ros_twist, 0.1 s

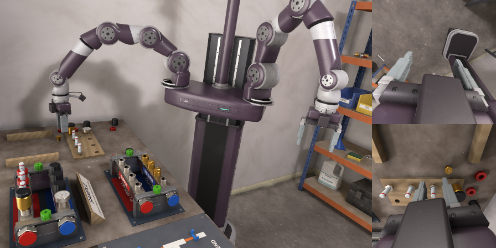R 329 -592 80, 1 1 -100, -49 -87 -1, 37. L 242 415 227, 0 0 -100, 0 -100 0, 94. Base. Camera 1235 276 600, -88 -30 -36, -35 93 10

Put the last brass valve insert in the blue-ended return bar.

right_twist: {linear: {x: -0.029, y: -0.098, z: -0.047}, angular: {x: 0.03, y: -0.01, z: 0.06}}
right_gripper: {position: 0.037}
left_twist: {linear: {x: 0.000, y: 0.000, z: 0.000}, angular: {x: 0.00, y: 0.00, z: 0.00}}
left_gripper: {position: 0.094}
cmd_vel: {linear: {x: 0.000, y: 0.000}, angular: {z: 0.00}}
